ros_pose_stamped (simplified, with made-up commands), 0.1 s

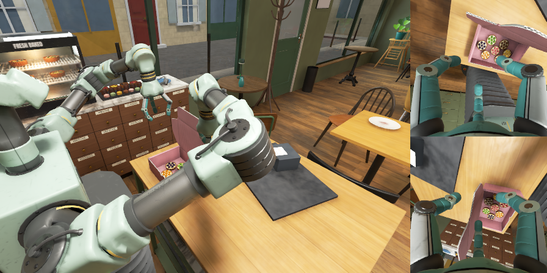R 524 -56 249, 24 10 -97, -90 41 -18, 73, tips 0 -45 146, 38 22 146, -39 22 147. L 464 249 279, 7 -10 -99, 75 -66 12, 74, tips 0 45 146, 39 -22 146, -39 -23 146. Base. Camera 116 -522 687, 52 66 -54, 78 -62 0
right_pose: {position: {x: 0.5241, y: -0.0562, z: 0.2493}, orientation: {x: -0.544, y: 0.829, z: -0.025, w: 0.126}}
right_gripper: {position: 0.0730}
right_thumb: {thumb_x: 0.0000, thumb_y: -0.0446, thumb_z: 0.1465}
right_index: {index_x: 0.0384, index_y: 0.0218, index_z: 0.1463}
right_middle: {middle_x: -0.0390, middle_y: 0.0220, middle_z: 0.1466}
left_pose: {position: {x: 0.4642, y: 0.2493, z: 0.2795}, orientation: {x: 0.910, y: 0.410, z: 0.011, w: 0.063}}
left_gripper: {position: 0.0737}
left_thumb: {thumb_x: 0.0000, thumb_y: 0.0448, thumb_z: 0.1464}
left_index: {index_x: 0.0388, index_y: -0.0225, index_z: 0.1461}
left_middle: {middle_x: -0.0387, middle_y: -0.0227, middle_z: 0.1461}
base: {forward: 0.0000, left: 0.0000, turn_left: 0.000}

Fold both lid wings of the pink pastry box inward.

right_pose: {position: {x: 0.5239, y: -0.0565, z: 0.2494}, orientation: {x: -0.544, y: 0.829, z: -0.025, w: 0.126}}
right_gripper: {position: 0.0734}
right_thumb: {thumb_x: 0.0000, thumb_y: -0.0441, thumb_z: 0.1464}
right_index: {index_x: 0.0383, index_y: 0.0219, index_z: 0.1463}
right_middle: {middle_x: -0.0384, middle_y: 0.0214, middle_z: 0.1466}
left_pose: {position: {x: 0.4659, y: 0.2501, z: 0.2791}, orientation: {x: 0.866, y: 0.494, z: 0.012, w: 0.074}}
left_gripper: {position: 0.0742}
left_thumb: {thumb_x: 0.0000, thumb_y: 0.0450, thumb_z: 0.1465}
left_index: {index_x: 0.0391, index_y: -0.0228, index_z: 0.1462}
left_middle: {middle_x: -0.0389, middle_y: -0.0229, middle_z: 0.1462}
base: {forward: 0.0001, left: 0.0001, turn_left: 0.000}
